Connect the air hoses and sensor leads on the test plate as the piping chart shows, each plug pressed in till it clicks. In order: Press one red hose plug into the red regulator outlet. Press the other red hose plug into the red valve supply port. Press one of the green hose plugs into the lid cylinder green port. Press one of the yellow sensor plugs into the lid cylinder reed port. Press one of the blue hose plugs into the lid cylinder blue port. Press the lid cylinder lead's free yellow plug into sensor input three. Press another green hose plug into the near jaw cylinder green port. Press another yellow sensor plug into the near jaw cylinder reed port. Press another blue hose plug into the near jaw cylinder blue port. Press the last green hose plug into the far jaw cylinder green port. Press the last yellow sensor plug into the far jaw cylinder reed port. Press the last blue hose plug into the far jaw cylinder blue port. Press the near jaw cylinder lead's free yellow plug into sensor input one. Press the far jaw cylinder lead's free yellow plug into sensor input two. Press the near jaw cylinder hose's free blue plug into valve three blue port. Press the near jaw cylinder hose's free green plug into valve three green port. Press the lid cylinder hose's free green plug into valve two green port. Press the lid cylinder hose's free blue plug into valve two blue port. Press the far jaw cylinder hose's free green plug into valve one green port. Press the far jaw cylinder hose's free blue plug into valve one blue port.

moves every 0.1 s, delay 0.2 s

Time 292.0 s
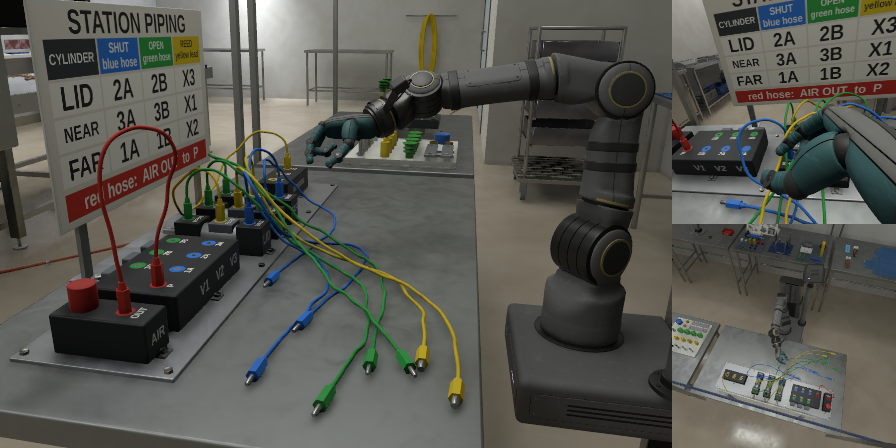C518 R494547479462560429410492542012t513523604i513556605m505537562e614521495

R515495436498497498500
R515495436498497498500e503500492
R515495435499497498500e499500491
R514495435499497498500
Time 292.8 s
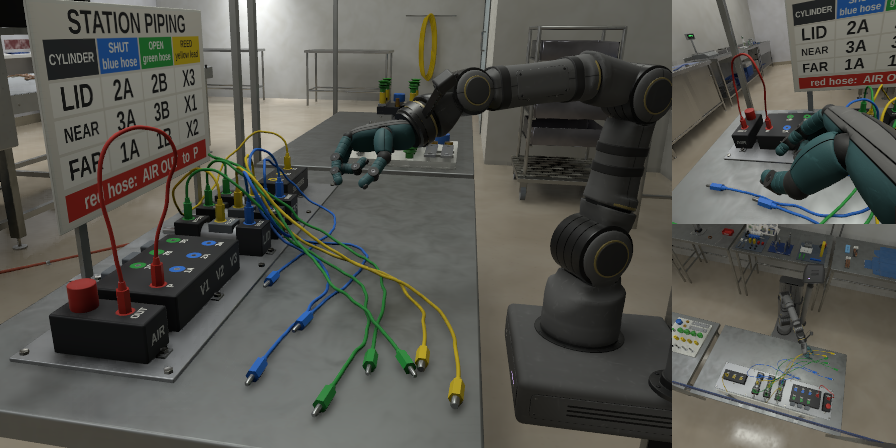C518 R505544432469560426407497536012t513523604i513556605m505537562e617522489

R515497435
R515498435499497498500
R515498435
R515497436498497498500
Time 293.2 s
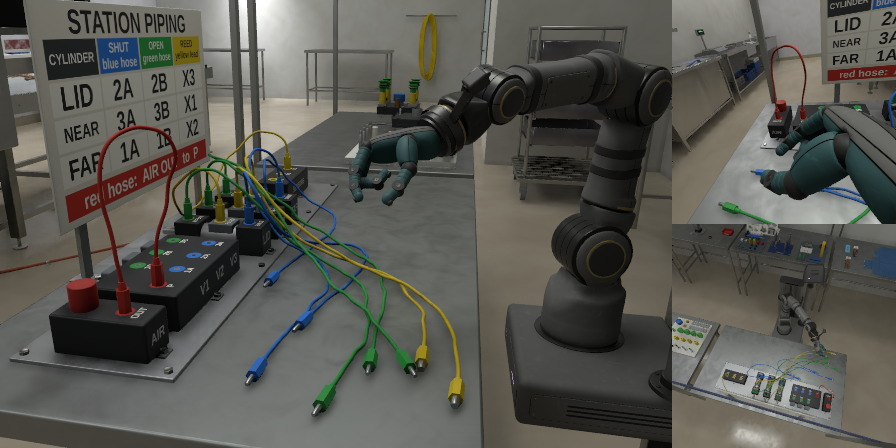C518 R511543409473559424406500533012t513523604i513556605m505537562e613521483

R515496436
R515496436498498499500
R515497435498498499500
R514497436498497499500
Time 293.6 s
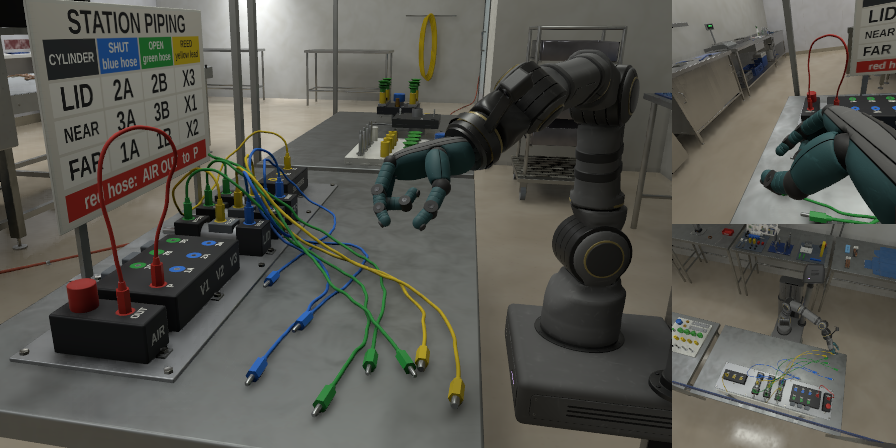C518 R517542386477559423405502531012t513523604i513556605m505537562e598522480

R514498437
R513498445499498499500
R511499456
R507499472499499500500
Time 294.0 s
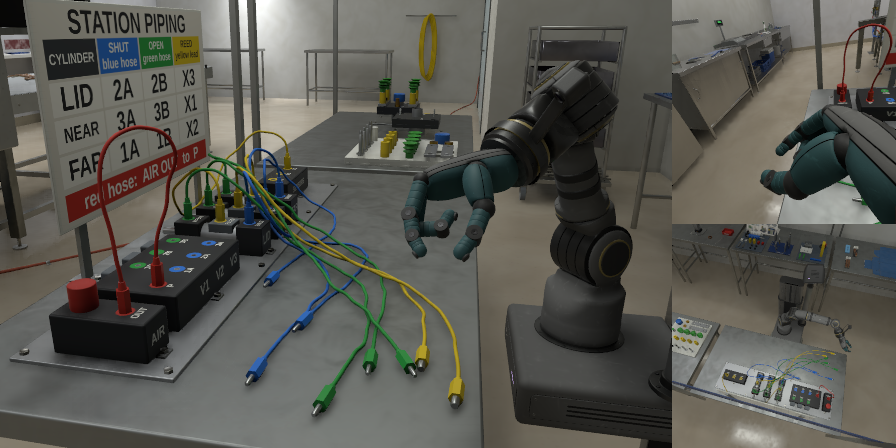C518 R522541363480559422404504528012t513523604i513556605m505537562e582530468

R503499486
hold
hold
R500499501
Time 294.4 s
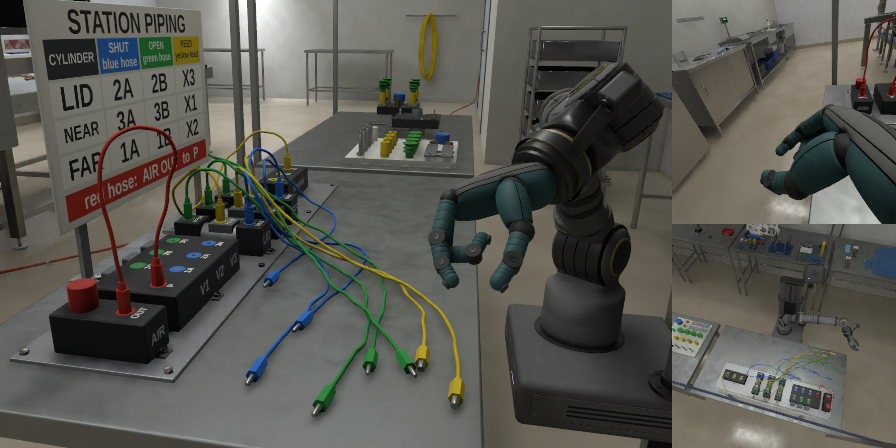C518 R525541351481559421404505527012t513523604i513556605m505537562e579537455

hold
R500499501 B500497500
B500487500
B500472500
B500457500
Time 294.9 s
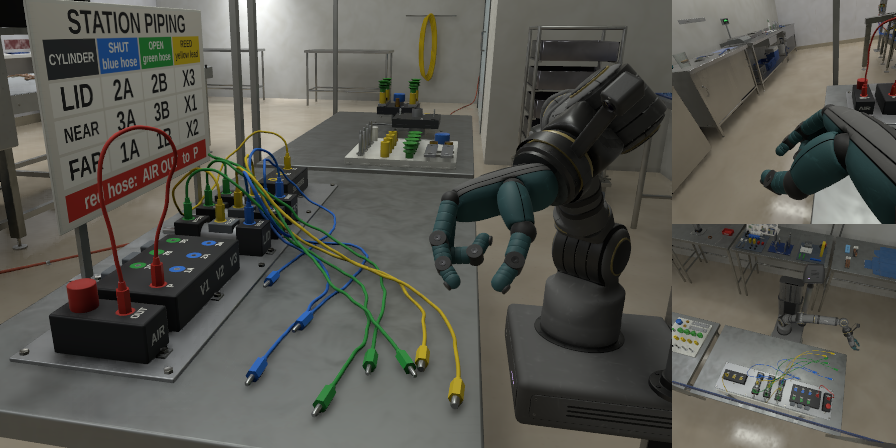C518 R525541351481558421404505527012t513523604i513556605m505537562e579537455

B500446500
B500438500
B500434500
B500435501
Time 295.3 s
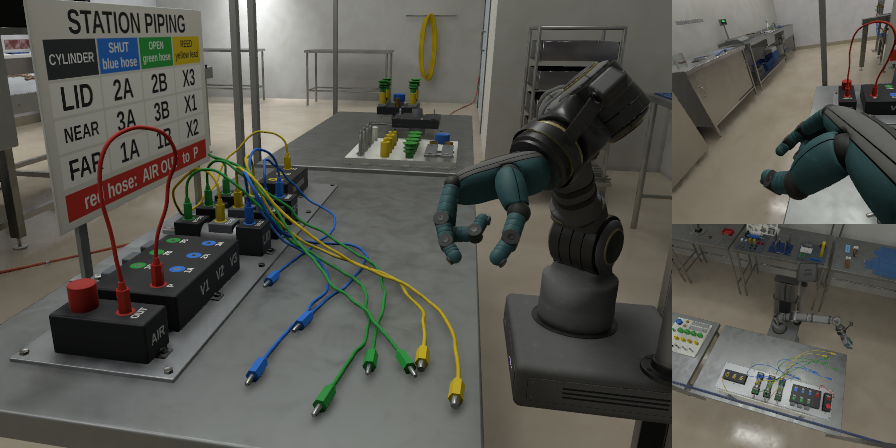C518 R528541365481558421404505527012t513523604i513556605m505537562e582537470

B500441501
B500450500
B500461500
B500476500
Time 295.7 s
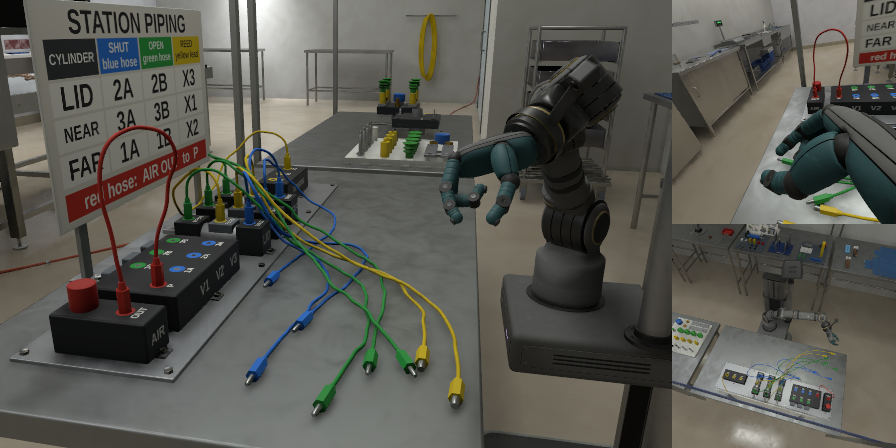C518 R534541390481558421404505527012t513523604i513556605m505537562e587537495

hold
hold
hold
hold
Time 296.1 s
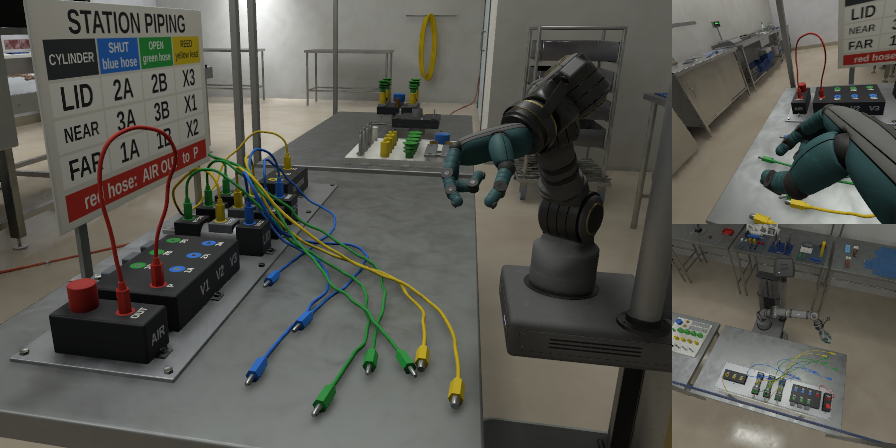C518 R536541401481558421404505527012t513523604i513556605m505537562e590537506

hold
hold
R499509501
R499519501
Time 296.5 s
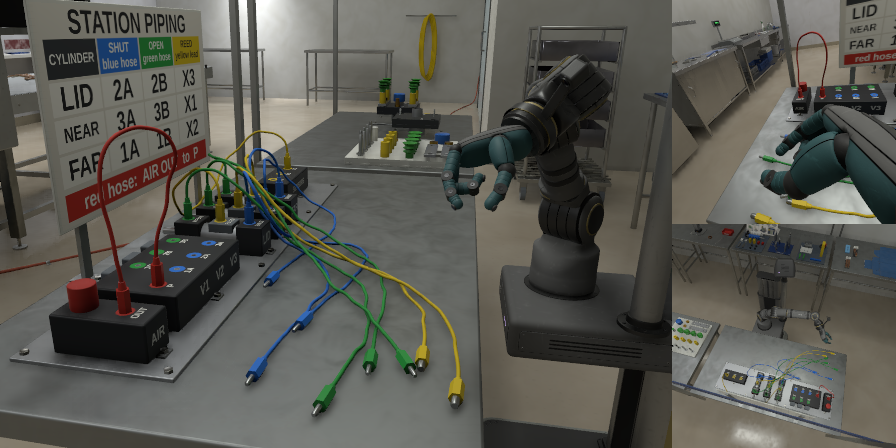C518 R536541401481558421404505527012t513523604i513556605m505537562e590537505

R499533501
R498542501
R499549501
R498550501
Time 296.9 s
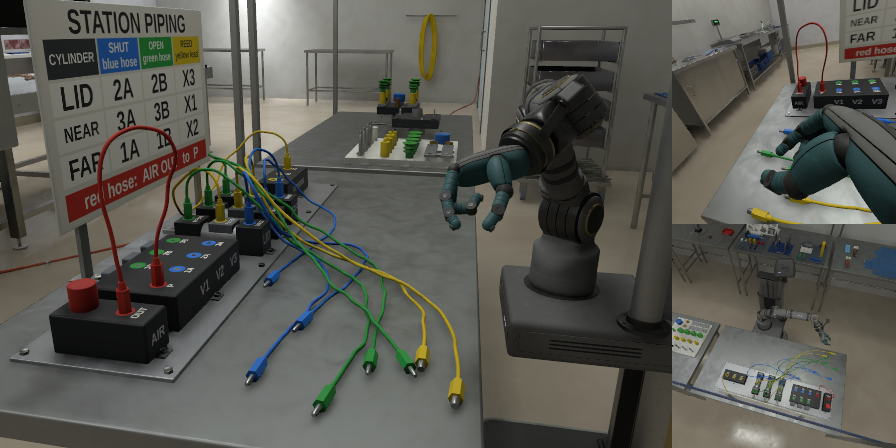C518 R536549400481558421404505527012t513523604i513556605m505537562e589536507

R499549501
R499545501
R500537501
R500527501
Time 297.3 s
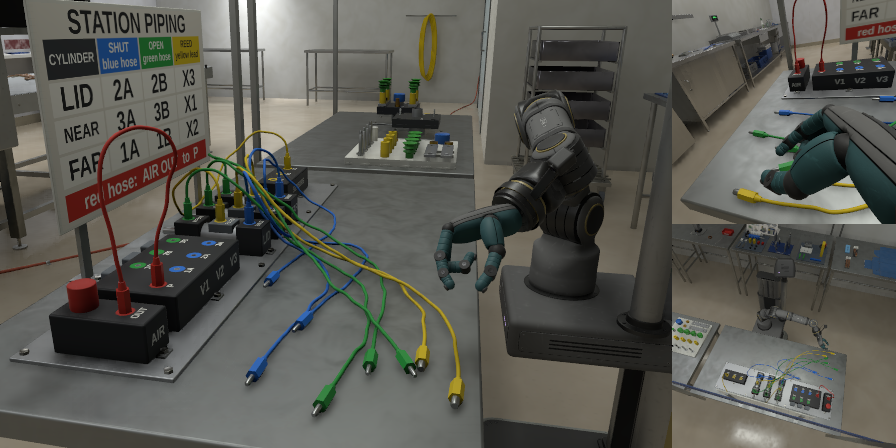C518 R535564400481558421404505527012t513523604i513556605m505537562e589535508

R499515501
R500506501
hold
hold
